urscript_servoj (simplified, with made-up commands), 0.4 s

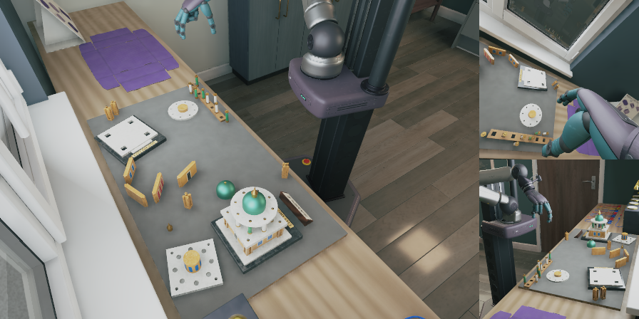R joints 95 60 114 111 -70 66 29, 459 -135 312, 0 0 -100, 100 -1 0, 88, tips 15 -6 124, 24 96 126, 6 99 125, -10 40 66, -21 39 60. Torso joints 656. Base. Camera 603 901 798, -18 -66 -73, -96 27 -1
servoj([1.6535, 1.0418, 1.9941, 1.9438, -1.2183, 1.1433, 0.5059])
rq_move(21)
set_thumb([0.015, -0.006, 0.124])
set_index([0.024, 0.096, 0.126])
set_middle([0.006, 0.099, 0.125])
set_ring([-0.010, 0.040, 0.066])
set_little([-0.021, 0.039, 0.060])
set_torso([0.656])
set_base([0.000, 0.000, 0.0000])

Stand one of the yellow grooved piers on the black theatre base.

servoj([1.4584, 0.8820, 1.8857, 2.0574, -1.3138, 1.0326, 0.8894])
rq_move(115)
set_thumb([0.015, 0.013, 0.124])
set_index([0.024, 0.077, 0.125])
set_middle([0.006, 0.080, 0.125])
set_little([-0.021, 0.040, 0.061])
